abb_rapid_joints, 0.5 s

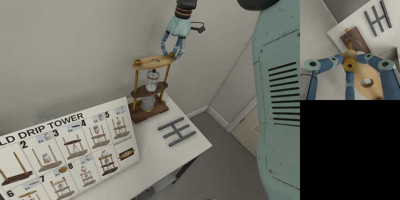R joints 23 36 65 3 72 -141, 555 -230 341, 0 1 -100, -46 89 1, 34, tips 0 -25 147, 22 12 147, -22 12 147. Torso joints 285. Base. Camera 118 194 657, 54 -43 -72, -51 -85 13
MoveAbsJ [22.8,35.9,65.1,3.5,72.4,-140.9], vmax, fine, tool0;
g_MoveTo 33.5;
Set_thumb [0.0,-24.6,146.8];
Set_index [21.7,12.1,146.9];
Set_middle [-21.6,12.2,147.1];
Set_torso [285.0];
Set_base [0.0,0.0,0.0];

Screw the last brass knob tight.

MoveAbsJ [22.8,36.1,64.6,3.4,72.8,-109.4], vmax, fine, tool0;
g_MoveTo 8.2;
Set_thumb [0.0,-8.0,139.6];
Set_index [0.6,0.5,136.4];
Set_middle [-0.7,0.0,136.9];
Set_base [0.0,0.1,0.0];
